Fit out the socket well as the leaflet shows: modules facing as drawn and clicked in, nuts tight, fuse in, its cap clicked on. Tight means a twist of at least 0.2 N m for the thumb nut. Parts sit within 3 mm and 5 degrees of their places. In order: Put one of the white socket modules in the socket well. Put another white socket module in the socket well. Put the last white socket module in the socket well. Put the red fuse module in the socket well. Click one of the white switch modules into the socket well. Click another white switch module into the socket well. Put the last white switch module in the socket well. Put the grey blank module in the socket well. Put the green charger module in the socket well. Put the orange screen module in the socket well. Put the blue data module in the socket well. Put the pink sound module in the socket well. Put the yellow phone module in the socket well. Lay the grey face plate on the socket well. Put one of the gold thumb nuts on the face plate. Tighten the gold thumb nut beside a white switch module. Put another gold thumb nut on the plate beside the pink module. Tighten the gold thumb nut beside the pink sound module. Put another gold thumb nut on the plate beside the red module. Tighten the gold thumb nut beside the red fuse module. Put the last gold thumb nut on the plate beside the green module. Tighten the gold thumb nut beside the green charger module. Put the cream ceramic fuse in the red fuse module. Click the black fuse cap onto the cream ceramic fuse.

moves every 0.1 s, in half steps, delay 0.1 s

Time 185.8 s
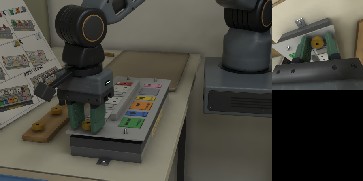C521 R476577413500600500407500537033e534500468

hold
R500500500500500500500
hold
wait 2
R498500500500544500500
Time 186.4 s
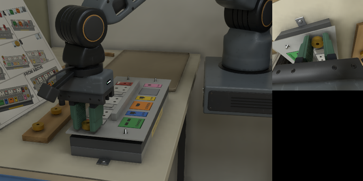C521 R477577413500600500405500533025e534500468

R498500500500588500500
R498500502500606500500
R498500502500608500500
R498500502500608500500
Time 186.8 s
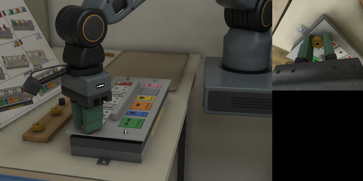C521 R477577413500600500442500581025e534500468

R498500502500606500500
R498500502500590500500
R498500502500574500500
R498500502502568500500
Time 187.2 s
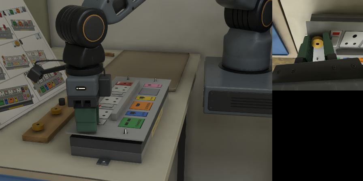C521 R477577413500600500509500600025e534500468

R498500502502566500500
R498500502500566500500
R498500502500566500500
R498500502502566500500
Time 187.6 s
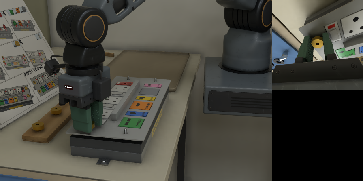C521 R477577412500600500554501584025e534500468

R498500502502564500500
R500500500500486500500
R502500498498460500500
hold
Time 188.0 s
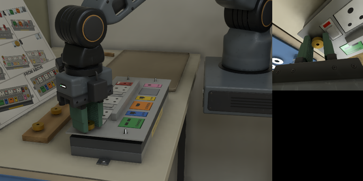C521 R476577413500600500565500576024e534500468

hold
hold
R502500498498504500500
R502500498498510500500
hold
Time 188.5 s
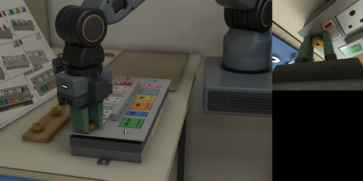C521 R476577413499600500566500576024e534500468

hold
R502500498498534498500
R500500500500562498500
R500500500500548500500
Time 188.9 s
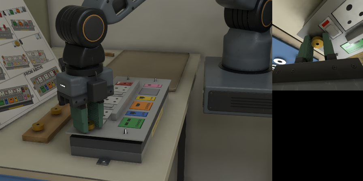C521 R477577412500600499578500562024e534500469

hold
hold
hold
R500500500500516500500
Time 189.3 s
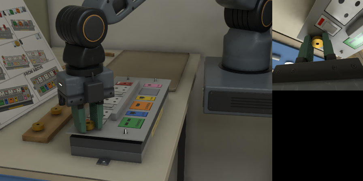C521 R477577412500600499586501551023e534500468

R500500502500530500500
R500500502500524500500
hold
hold
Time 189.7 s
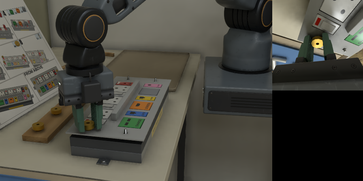C521 R477577412500600499592501539023e534500469

R500500502500502500513
hold
hold
hold
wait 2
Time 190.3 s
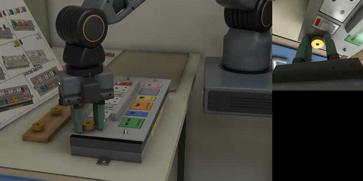C521 R477577413500600499592501538035e534500469

R500496500
R498480502
R492464506500494500500
R469468520500470500500
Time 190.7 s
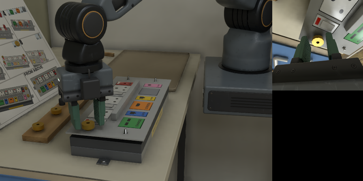C521 R476575413500600499592501538036e534499469

R448482535500442500500
R446494537500418500500
R454498531500404500503
R458502528500398502500
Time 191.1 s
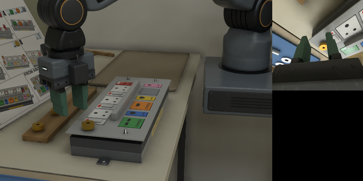C521 R466571419500600499564500576036e531501472

R458502528498396502500
R458500530500396500500
R458500528500398500500
R458502528500398502500
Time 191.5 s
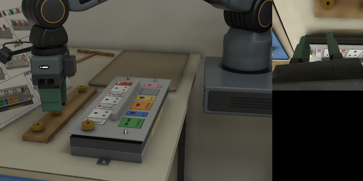C521 R457571425500600500493500600039e526506474

R460504528498398502500
R462516526500400502500
R467528522500406502500
R477538517500432500500
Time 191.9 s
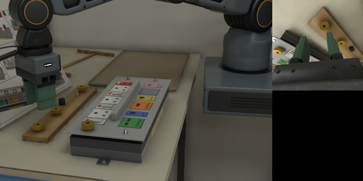C521 R449574431500600499427500568039e521514476

R488540507500464500500
R494536502500486500500
R498526500
R500512502
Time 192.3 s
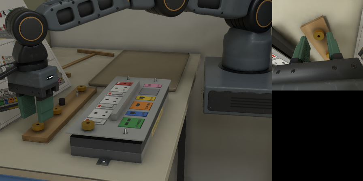C521 R446581433500600499412501547039e518521476

hold
hold
hold
R500512500
R498522502
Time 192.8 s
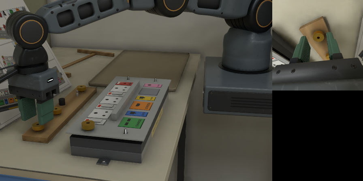C521 R446582433500600499412501548039e518522477

R498524502
R498516502
R500510500
R500504500
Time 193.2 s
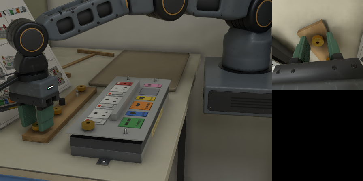C521 R446587433500600499412501548039e517524476

hold
R500498500500500502461
hold
hold
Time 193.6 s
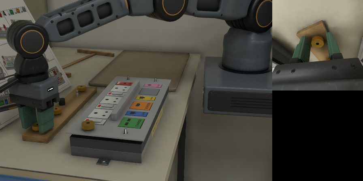C521 R446587433500600499412500548039e518524476

hold
hold
hold
hold
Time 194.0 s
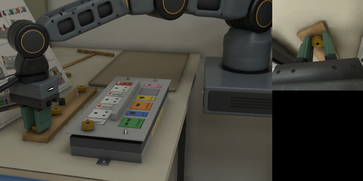C521 R446587433499600499412500548024e518523476

hold
R500478500
R502452502500496500500
R511424511500484500500
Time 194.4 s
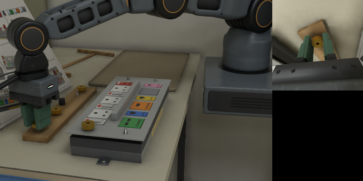C521 R446584433499600499412500547024e518523476

R525416520500468500500
R542440533500450500500
R557476544500438500500
R567496552500430500500
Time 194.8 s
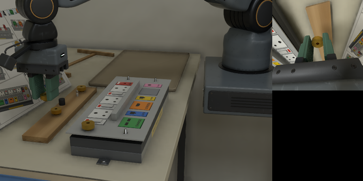C521 R452571438499600499402499520024e523504480

R578498561500416500500
R588500567502404500500
R592500570502400500500
R592500570502398498500
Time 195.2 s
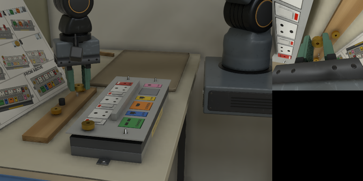C521 R470570452499600499410499457024e534484488

R590500570502398498500
R590500570500400500500
R590500570500400500500
R590500570500404500500
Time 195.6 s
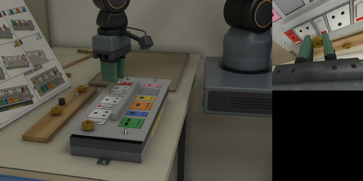C521 R489570467499600499464499407024e547471497

R590502568502420498500
R584502563502442498500
R569504552500468500500
R550508539500488500500
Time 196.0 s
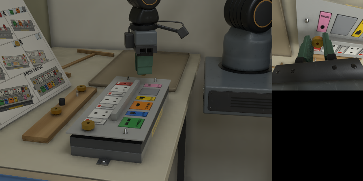C521 R507571481499600499516499401024e562463506

R527514522
R511516509
R504510504
hold
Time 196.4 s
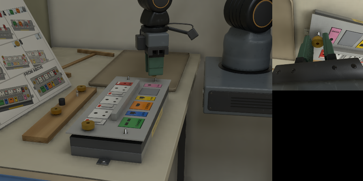C521 R513574485500600499519499402024e566462509

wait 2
R500500498
R502502496
R504506494
R504508496
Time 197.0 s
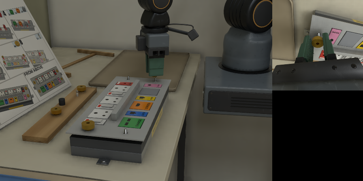C521 R513574485499600499518499402024e566462509

R502506500
R500506500
R500500500
hold
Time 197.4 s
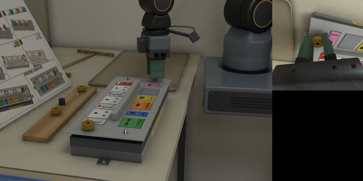C521 R514575484500600499518499402024e565462508

hold
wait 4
R500502500
R500504500
hold
